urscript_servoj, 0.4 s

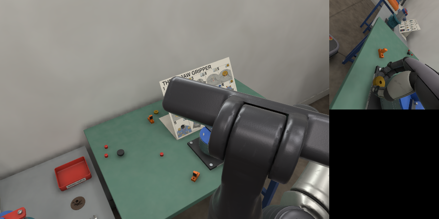R joints 120 61 29 82 -25 -59 -101, 469 -294 944, 1 0 -100, 9 100 0, 18, tips 13 23 104, 20 53 105, 5 54 105, -9 36 47. Torso joints 832. Base. Camera -77 108 1721, 75 -16 -64, -25 -97 -5
servoj([2.1001, 1.0684, 0.5128, 1.4329, -0.4438, -1.0243, -1.7553])
rq_move(198)
set_thumb([0.013, 0.023, 0.104])
set_index([0.020, 0.053, 0.105])
set_middle([0.005, 0.054, 0.105])
set_ring([-0.009, 0.036, 0.047])
set_torso([0.832])
set_base([0.000, 0.000, 0.0000])

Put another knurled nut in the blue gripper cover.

servoj([2.1548, 0.9355, 0.5536, 1.3280, -0.3794, -1.0192, -1.5766])
rq_move(244)
set_thumb([0.014, 0.040, 0.099])
set_index([0.019, 0.045, 0.102])
set_middle([0.005, 0.045, 0.101])
set_base([0.000, 0.000, 0.0001])
